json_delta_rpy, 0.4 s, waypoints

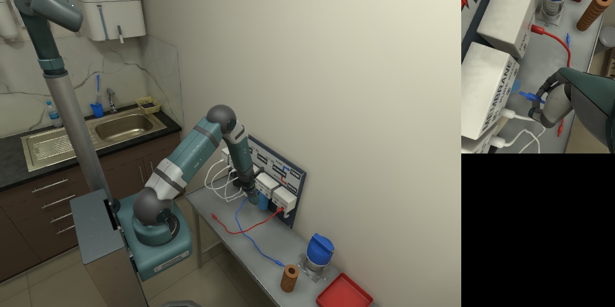R 574 146 985, 38 62 -68, -7 -72 -69, 3, tips 18 34 107, 18 58 108, 6 45 62. Base. Camera -49 -564 1933, 45 67 -59, 84 -55 3

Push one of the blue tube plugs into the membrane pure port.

{"arm": {"position": {"x": 14.0, "y": 5.8, "z": -7.9}, "rotation": {"roll": -0.1, "pitch": 0.0, "yaw": -0.1}, "grip": 0.00, "thumb": {"thumb_x": 0.4, "thumb_y": 5.2, "thumb_z": -2.3}, "index": {"index_x": 1.2, "index_y": -6.1, "index_z": -3.2}, "middle": {"middle_x": 0.0, "middle_y": -0.7, "middle_z": 0.6}}}
